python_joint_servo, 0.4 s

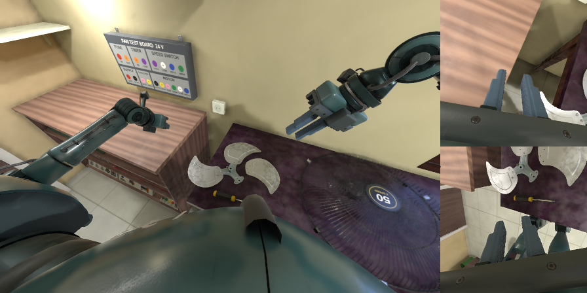R joints 121 53 -114 115 -59 57 47, 419 -118 1133, 7 50 -87, 12 -87 -49, 24. L joints 27 55 -28 102 44 -66 -152, 551 362 959, 60 0 -80, 0 -100 0, 23. Torso joints 470. Base. Head 11 49. Camera 107 16 1395, 65 13 -75, 20 -98 0
right.servo_j([2.106, 0.920, -1.984, 2.014, -1.030, 0.988, 0.827])
right.gripper.move(0.024)
left.servo_j([0.469, 0.957, -0.488, 1.777, 0.759, -1.151, -2.649])
left.gripper.move(0.023)
torso.move(0.470)
base.move(0.000, 0.000, 0.000)
head.move(0.201, 0.850)

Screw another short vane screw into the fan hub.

right.servo_j([2.108, 0.919, -1.984, 2.016, -1.031, 0.989, 0.831])
left.servo_j([0.466, 0.960, -0.486, 1.781, 0.760, -1.149, -2.647])
base.move(-0.011, -0.054, -0.243)
head.move(0.201, 0.847)
